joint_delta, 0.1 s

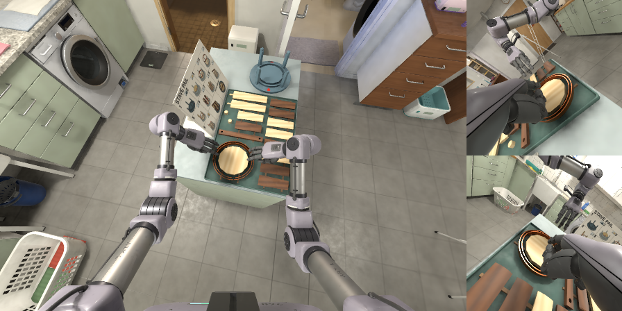R joints 14 -1 97 38 -100 -68, 474 -153 122, 0 4 -100, 20 98 3, 27, tips 32 83 87, 29 130 110, 5 120 123, -18 130 111, -27 36 54. L joints 30 1 71 45 -102 -95, 536 155 116, 8 -12 -99, 21 97 -10, 26, tips 32 -83 87, 29 -131 110, 5 -116 124, -18 -123 115, -27 -36 55. Torso joints 569. Base. Head 0 69. Camera 216 0 856, 36 0 -93, 0 -100 0

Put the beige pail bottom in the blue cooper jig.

R492504433502558456501t500500501i500500501m500500500r500500500l499500500 L515499403487553447501t500500500i501499499m500501499r500500500l500501501 B500500500
